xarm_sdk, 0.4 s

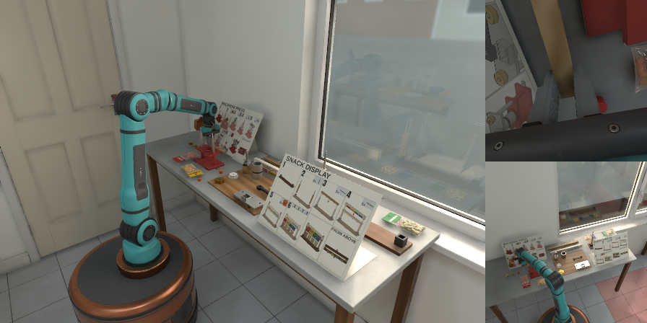R 528 403 58, 0 0 -100, -95 -31 0, 17. Base. Camera 158 -1376 779, 28 86 -42, 95 -31 -2
arm.set_servo_cartesian([528.1, 403.4, 57.7, -179.9, 0.1, -72.0])
arm.set_gripper_position(130)
base.move(0.0, 0.0, 0.0)

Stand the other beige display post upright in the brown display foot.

arm.set_servo_cartesian([498.2, 464.0, 152.3, -177.8, 1.1, -72.0])
arm.set_gripper_position(0)
